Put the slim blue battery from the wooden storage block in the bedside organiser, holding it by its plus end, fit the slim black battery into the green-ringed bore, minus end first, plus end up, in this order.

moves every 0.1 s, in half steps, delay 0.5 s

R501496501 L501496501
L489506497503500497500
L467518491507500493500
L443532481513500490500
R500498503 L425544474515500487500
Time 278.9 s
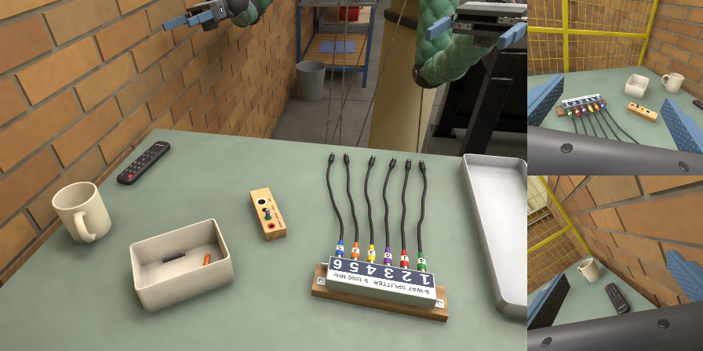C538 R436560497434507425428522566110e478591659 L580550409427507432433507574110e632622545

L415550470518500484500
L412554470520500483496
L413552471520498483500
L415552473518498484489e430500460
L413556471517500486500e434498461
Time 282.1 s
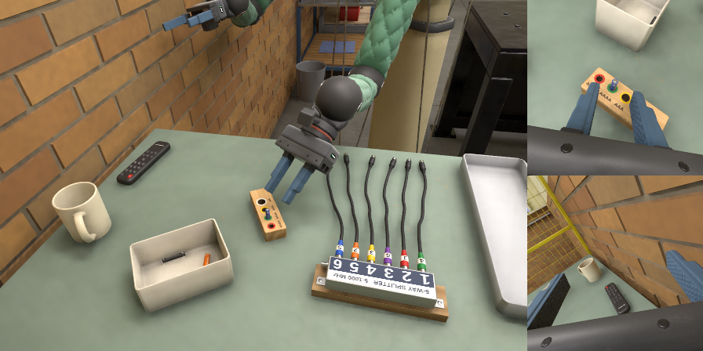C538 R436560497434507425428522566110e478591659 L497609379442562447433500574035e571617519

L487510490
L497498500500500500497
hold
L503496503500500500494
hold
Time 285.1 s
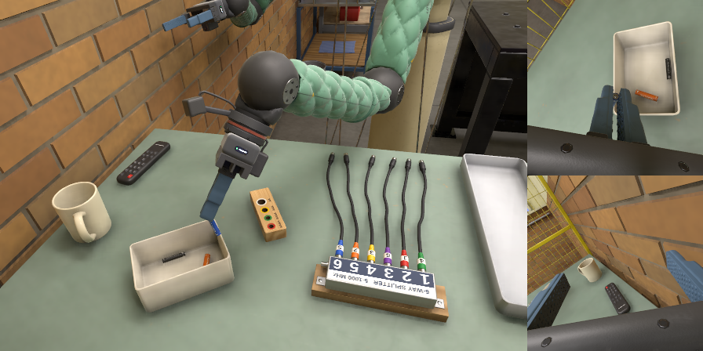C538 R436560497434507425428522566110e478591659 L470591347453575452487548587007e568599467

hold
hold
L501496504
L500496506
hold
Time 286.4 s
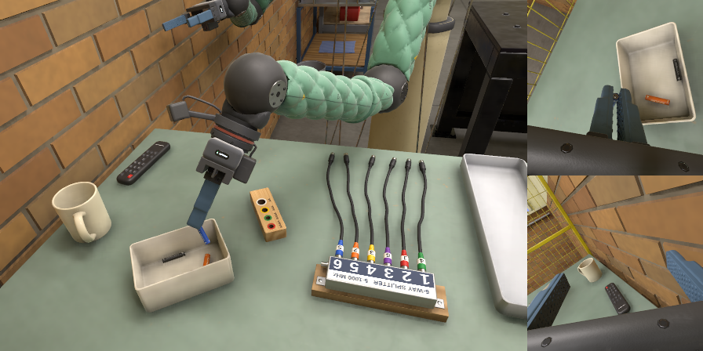C538 R436560497434507425428522566110e478591659 L467590344454575453496551586007e567595461

L499526518511536455500
L500526517514536455500
L503540517516538457500
L504554513518536462500
L506560508515528470500e462454479
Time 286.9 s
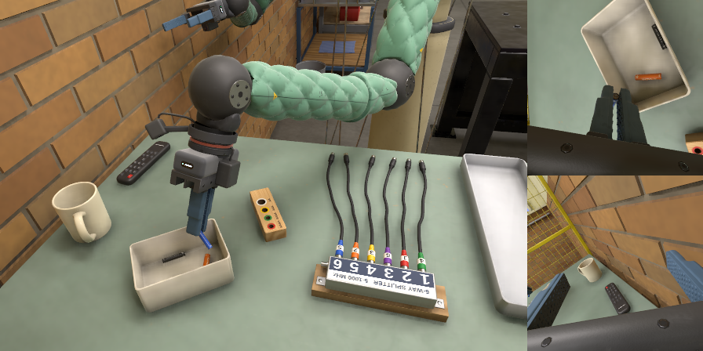C538 R436560497434507425428522566110e478591659 L466597347474589463532544584007e566587451

L504556507510518481500
L504542504506508491500
L501526504501502499508
L501510504
hold
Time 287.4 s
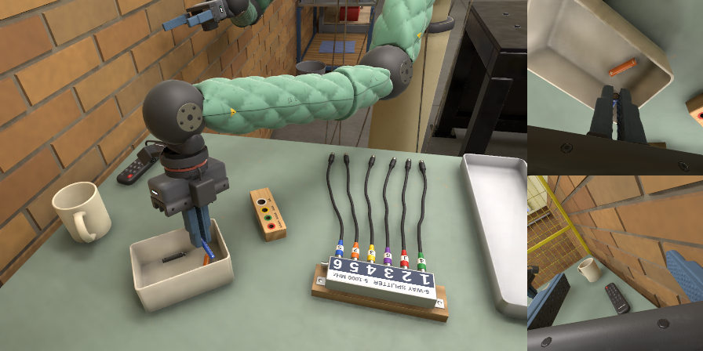C538 R436560497434507425428522566110e478591660 L466609351505598479574510567007e560575442

L500494503500500500500
hold
hold
hold
hold
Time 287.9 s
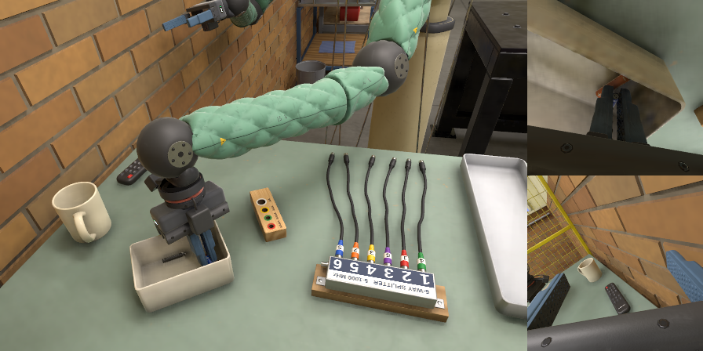C538 R436560497434507425428522566110e478591660 L467620351513598484579500561007e558573442

hold
L504494501
hold
hold
hold
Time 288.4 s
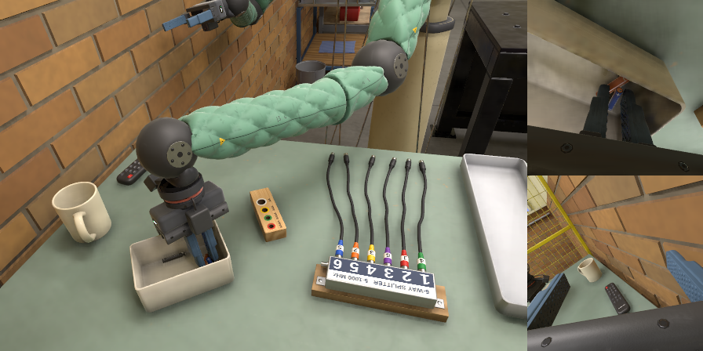C538 R436560497434507425428522566110e478591660 L466620351513598484579500561015e558573441

L485492507509510506515
L466490512519520510532
L448490513526526514500
L439494516527528515509
L446496515523524514500
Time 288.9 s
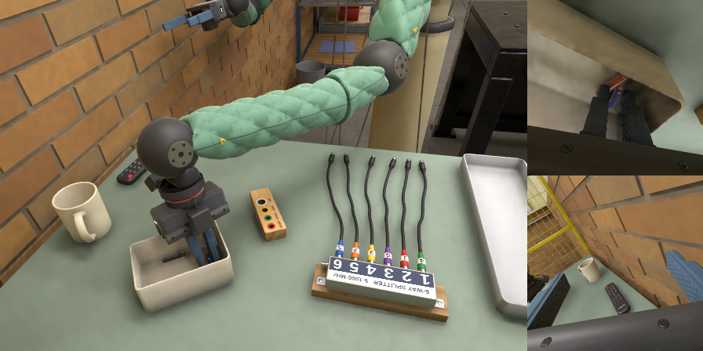C538 R436560497434507425428522566110e478591660 L467620351513598484579500561015e558573441

L459500513514518511500
L479504510507508507500
L494508509503502503500
L500508506
L502512507
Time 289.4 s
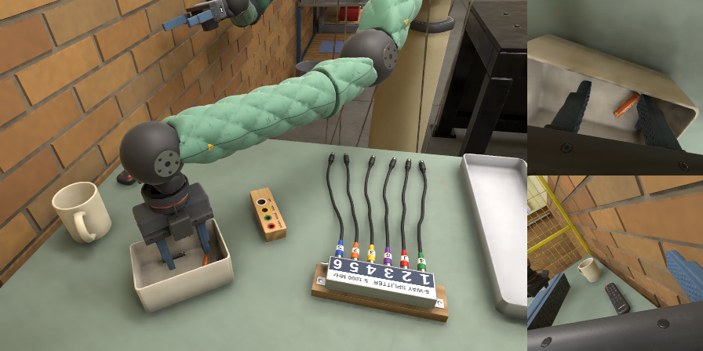C538 R436560497434507425428522566110e478591660 L458620353504600497588498548053e549565440

hold
L503498506499500501494
hold
L503494503500500500500
L503494503500500500494
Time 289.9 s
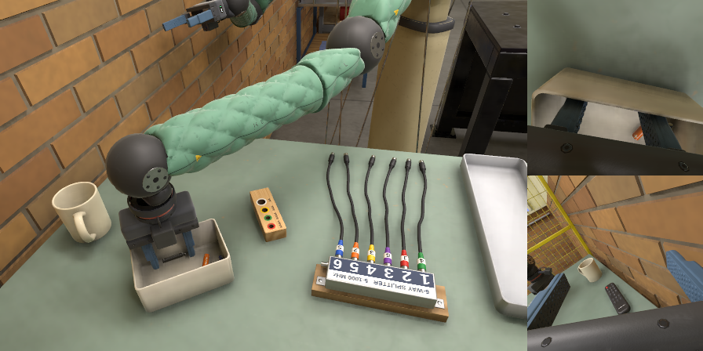C538 R436560497434507425428522566110e478591660 L450622355497600507592500538053e543560440

hold
L501496504500500500494
L501494504
hold
hold
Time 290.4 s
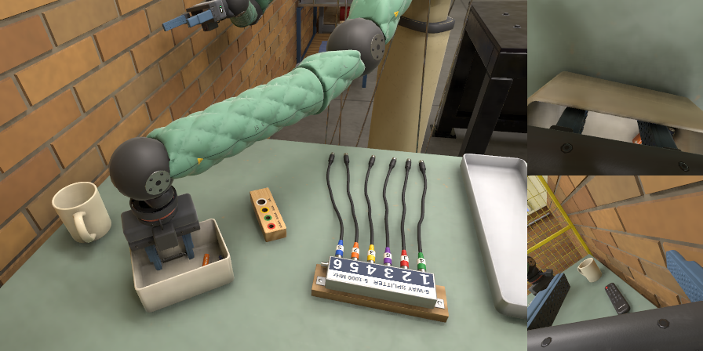C538 R436560497434507425428522566110e478591660 L450624355497600506592500538047e543560440

L503494503
hold
hold
hold
L506494497
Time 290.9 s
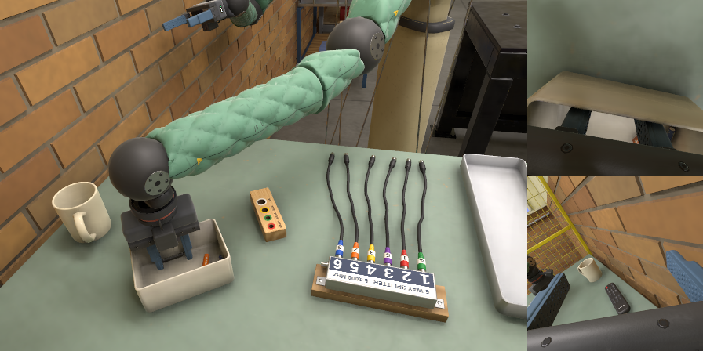C538 R436560497434507425428522566110e478591660 L450624355497600507592500538041e543560440

L510492487499496499500
L514492474494480497500
L517494469493466496500
L517494471493464496500
L512494481491474497510
L510496493494486497508
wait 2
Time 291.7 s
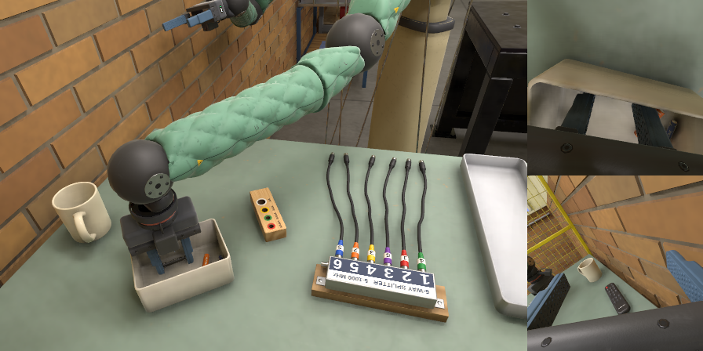C538 R436560497434507425428522566110e478591660 L452624351498600505590500544041e543558439

hold
hold
L503480506499506501497
L503468506496514504494
L503474506493530507494
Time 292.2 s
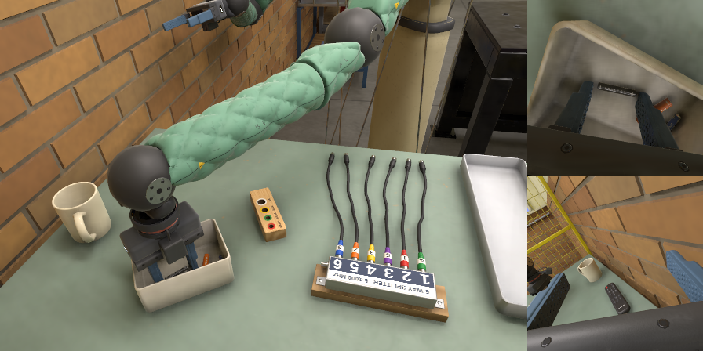C538 R436560497434507425428522566110e478591660 L454623346500600500579500561049e542555438

L503488506490544510494
L504494507487552510494
L504496507487554510494
L503496506486554509494
L503496506483552509494
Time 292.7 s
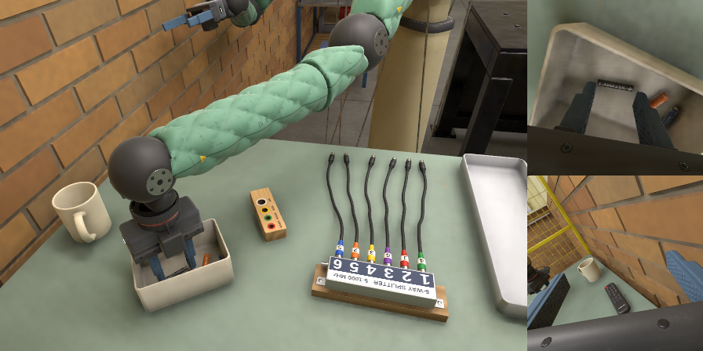C538 R436560497434507425428522566110e478591660 L454620346498600498584502554040e544558438

L503496508482552507494e530514493
L503496506483552506495
L503496506480552506500
L503498506479550505500
L503498506477550503500
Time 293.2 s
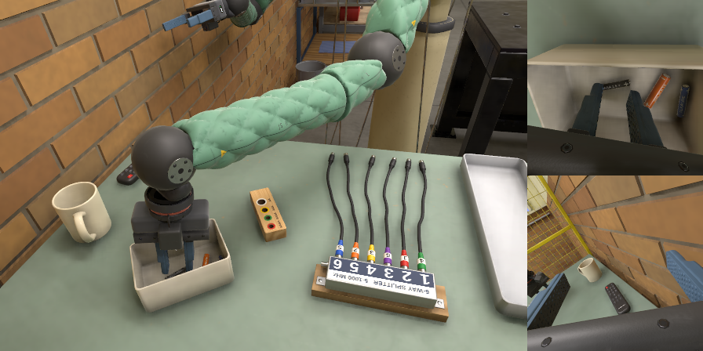C538 R436560497434507425428522566110e478591660 L454620347488599491598513513028e555567439

L503494506477550503500
L504496507476550502500
L503496506475548500500
L503498506477542500500
L503498503483532500500
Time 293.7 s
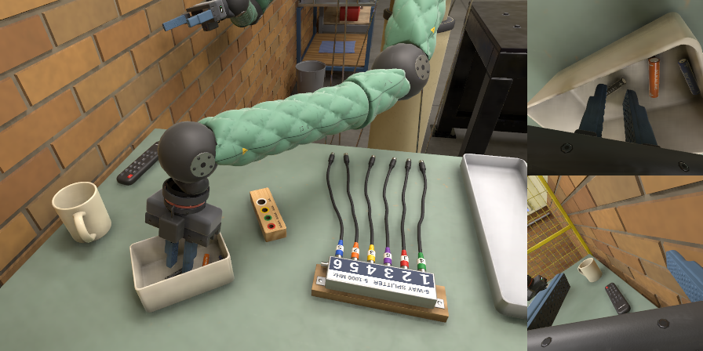C538 R436560497434507425428522566110e478591660 L454620348475595481590515459020e567574437

L500502506490518502500
L501506504
L503510503
L501508501
hold
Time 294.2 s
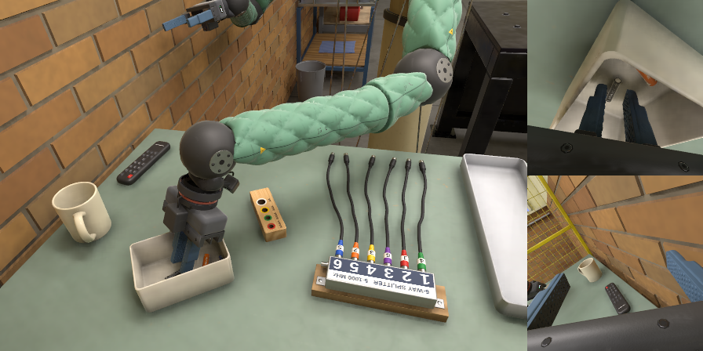C538 R436560497434507425428522566110e478591660 L455620349465590474564502423020e579577435

L503496503500500500494
L503494503
hold
L500496503499500499495
hold
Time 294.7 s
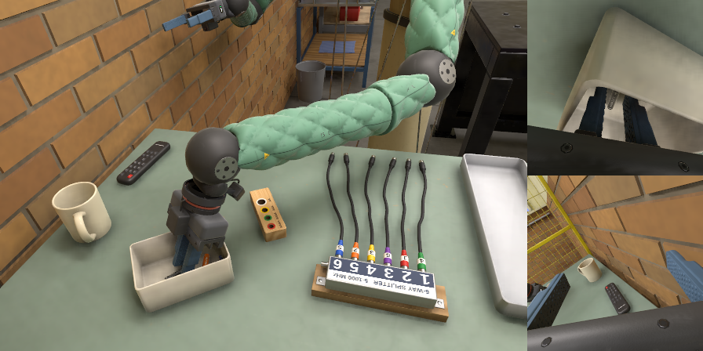C538 R436560497434507425428522566110e478591660 L455623349463589473560501420020e580578435

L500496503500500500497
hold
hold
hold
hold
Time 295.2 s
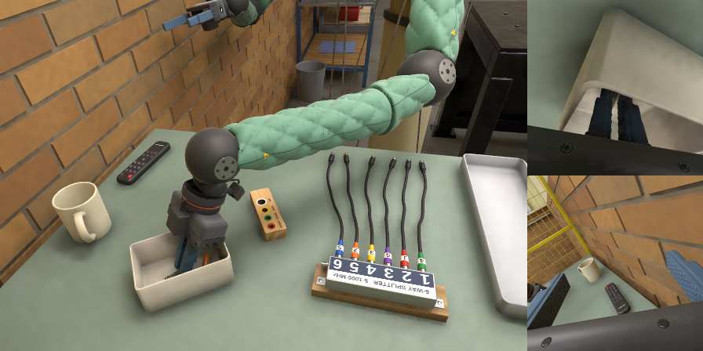C538 R436560497434507425428522566110e478591660 L455623349464589473560500420008e580578435

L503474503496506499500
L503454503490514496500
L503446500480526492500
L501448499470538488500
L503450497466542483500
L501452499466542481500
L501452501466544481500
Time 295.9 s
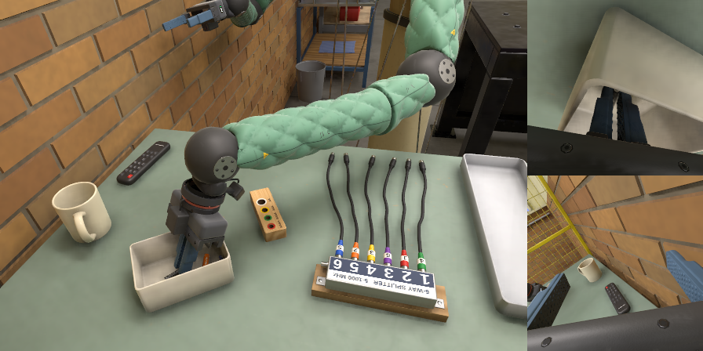C538 R436560497434507425428522566110e478591660 L455623349464589473560500420007e581577435

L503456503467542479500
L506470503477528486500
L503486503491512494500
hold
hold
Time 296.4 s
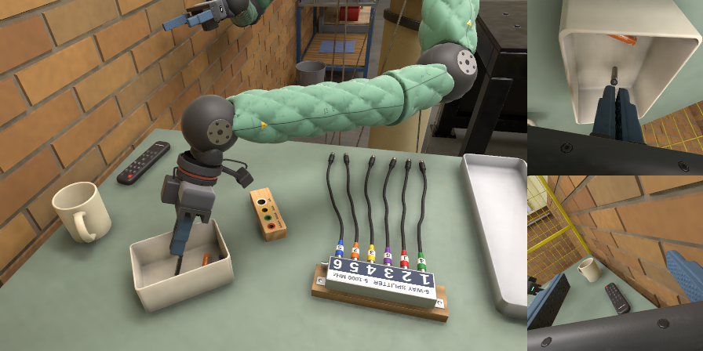C538 R436560497434507425428522566110e478591660 L455609348464585462528470409001e587572428

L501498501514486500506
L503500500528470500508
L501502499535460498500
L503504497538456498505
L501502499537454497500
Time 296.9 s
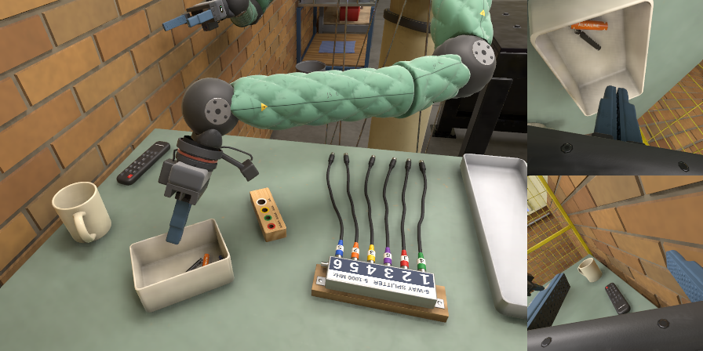C538 R436560497434507425428522566110e478591660 L455603348464582456504454411001e591568424

L504502499534454494504
L503502500532452490500
L503508500531452488500
L504526501528454485500
L506546503525456486500
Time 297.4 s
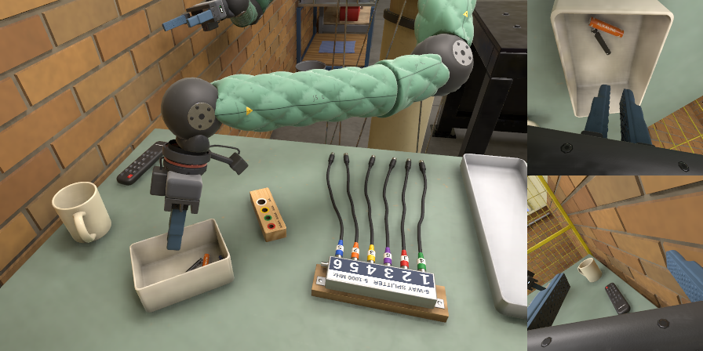C538 R436560497434507425428522566110e478591660 L455605347475592469529476407013e580567426

L504554504517466488500
L504550507510478493503
L504536507504488496500
L504522504501496499500
L506516503
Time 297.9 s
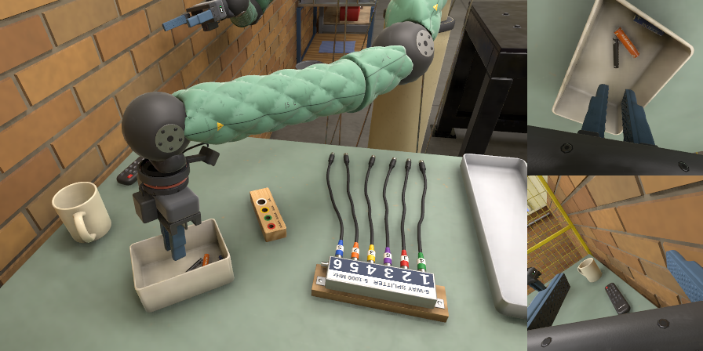C538 R436560497434507425428522566110e478591660 L456609346492599491565498424017e561560429

L504514504
hold
L501498504500500500494
hold
L503496506500500500495
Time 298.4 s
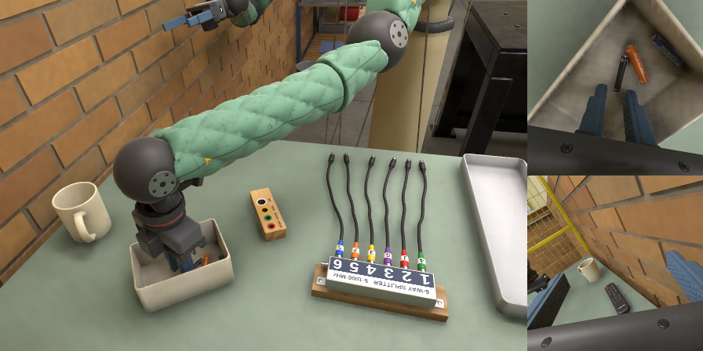C538 R436560497434507425428522566110e478591660 L456621347500600500578500438020e551555432

hold
L501494504500500500497
L503494503
L501494504499500501497
hold
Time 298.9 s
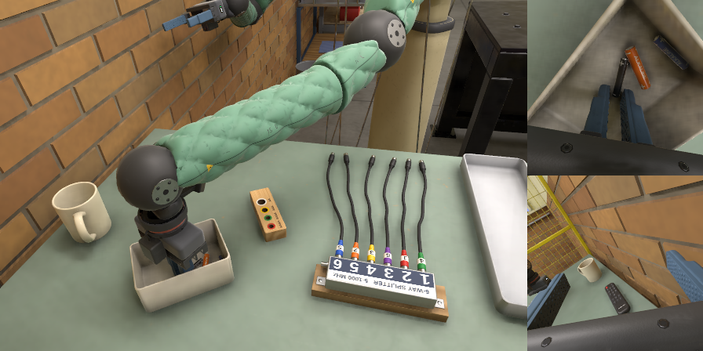C538 R436560497434507425428522566110e478591660 L456624347500600500578500438014e550555432

L504494504
hold
hold
hold
hold
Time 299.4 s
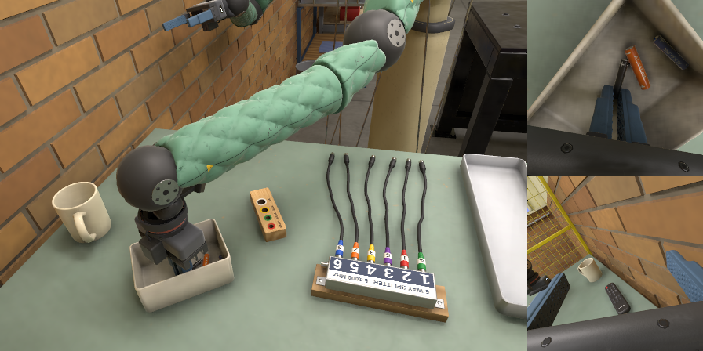C538 R436560497434507425428522566110e478591660 L456624346500600501578500438007e551555432

L494494503
L486492500500504500500
L480490500500520500500
L480492500500534500500
L484492502500534500500
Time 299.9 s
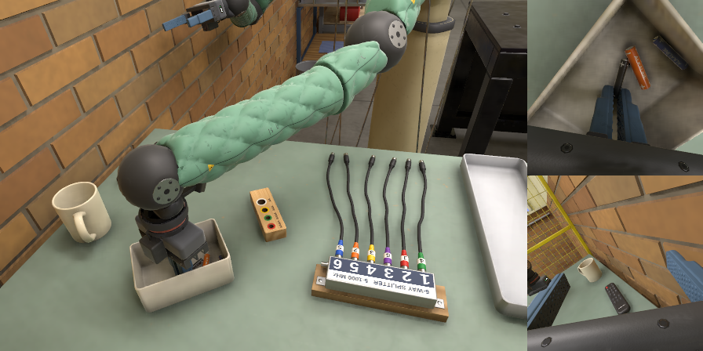C538 R436560497434507425428522566110e478591660 L456624347500600500578500438007e551556432

L493492504500526500508
L500492506500514500500
hold
hold
hold
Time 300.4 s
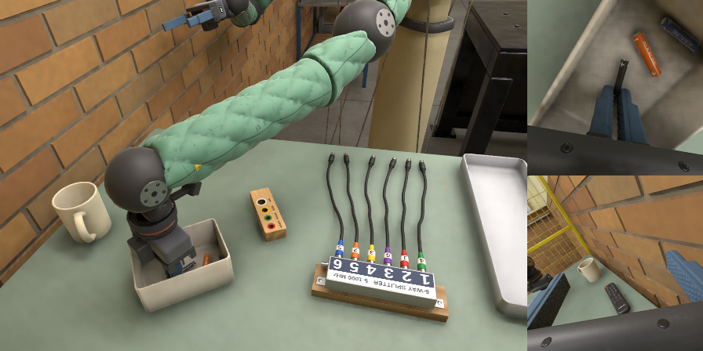C538 R436560497434507425428522566110e478591660 L452624345500600501569500427007e544549432

hold
hold
L507480510496500504503
L509468511493500507506
L514476508490500513500
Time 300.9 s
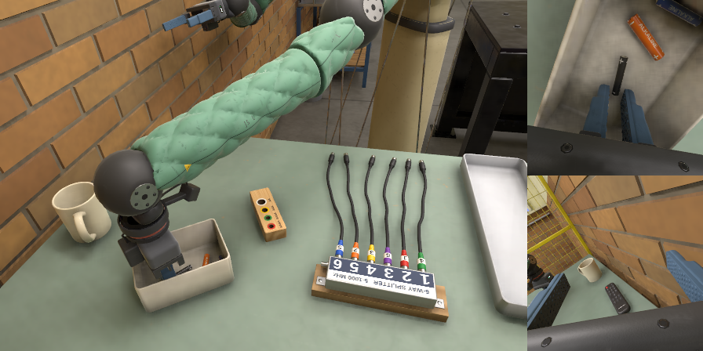C538 R436560497434507425428522566110e478591660 L450624344501600501560500420015e539543433

R503496503 L514486508486498520500e563546489
L517498514483498523500e579548485
L520498514481498526500e595546483
L521500518476498533500e607552490
L521498518475498534497e600550500
L516500515481498529497
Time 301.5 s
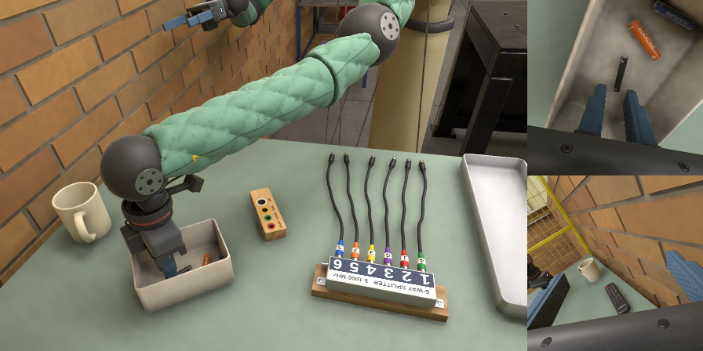C538 R436560497434507425428522566110e478591660 L450620345497600497560500420021e550554432

L509502508489500517497
L503508506
R500498503 L500508503
L501508504
L503506503
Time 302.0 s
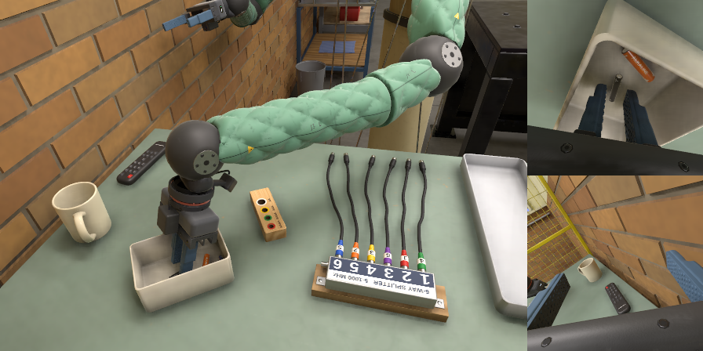C538 R436560497434507425428522566110e478591660 L455620349474594479561499421021e581569428

L503500503499500501500
L503496503499500501494
R501496501
hold
L500496503500500500496
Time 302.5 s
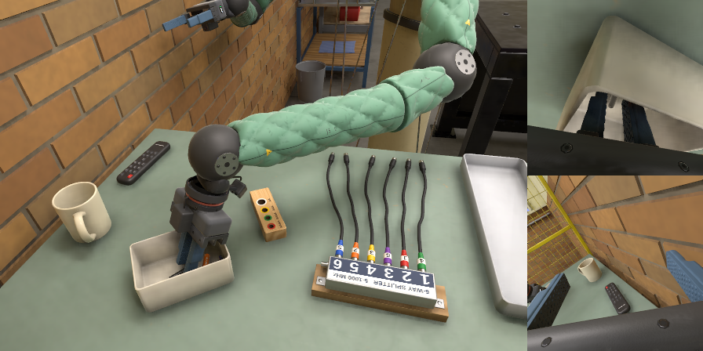C538 R436560497434507425428522566110e478591660 L456623350465589472561500421018e586573429

hold
L501496504500500500497
hold
hold
R501498504 L501496501
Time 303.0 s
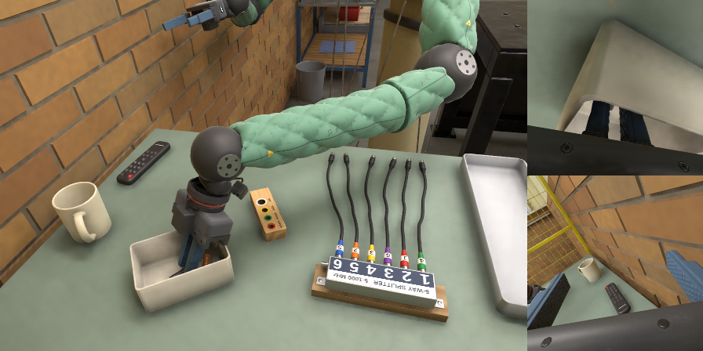C538 R436560497434507425428522566110e478591660 L457623350464589472561500421012e587573429

hold
hold
hold
L501474501496506499500
L501454501490514496500
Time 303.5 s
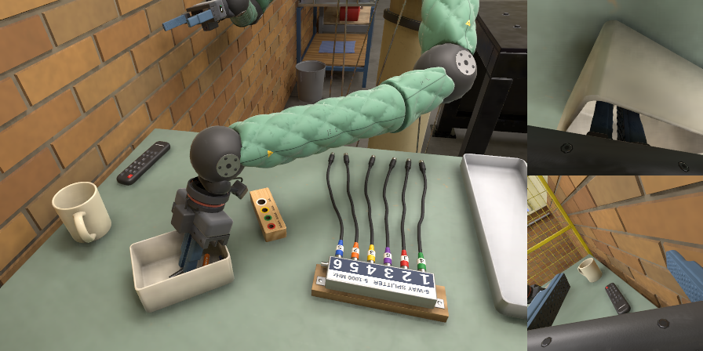C538 R436560497434507425428522566110e478591660 L457623350464589472561500421007e587573429

L503444500479526490500
L503448500470538485500
L503448497466544483500
L503450497467544482500
L503452500466544481500
L503454503467542479500
